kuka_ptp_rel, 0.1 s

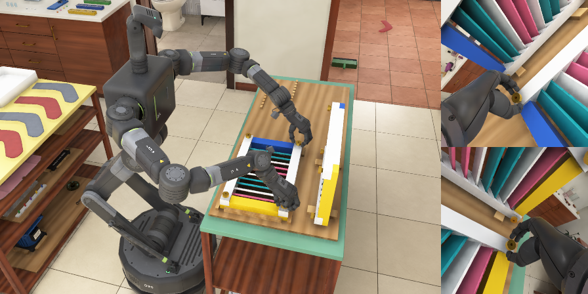R joints 79 37 -86 85 47 -64 62, 613 -191 79, 0 0 -100, 100 -9 0, 29, tips 14 24 124, 23 68 126, 6 67 125, -10 43 57, -22 41 51. L joints 80 40 -88 84 57 -53 42, 610 193 78, 0 0 -100, -98 20 0, 28, tips 15 -25 125, 24 -69 126, 6 -68 126, -10 -41 61, -22 -40 55. Torso joints 291. Base. Camera 703 -1221 1171, -24 74 -63, 96 28 -3

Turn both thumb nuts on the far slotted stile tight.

R: PTP_REL {A1 1.28, A2 0.82, A3 -1.73, A4 -1.69, A5 7.46, A6 5.00, A7 -12.34}
R: GRIP(28.5)
R: SET_thumb({thumb_x 0.8, thumb_y 1.0, thumb_z 0.3})
R: SET_ring({ring_x 0.1, ring_y -0.1, ring_z 1.6})
R: SET_little({little_x 0.0, little_y -0.6, little_z 1.3})
L: PTP_REL {A1 -0.09, A2 -1.99, A3 0.17, A4 -0.24, A5 -3.31, A6 -6.10, A7 9.41}
L: GRIP(28.5)
L: SET_little({little_x -0.2, little_y 0.1, little_z 1.2})
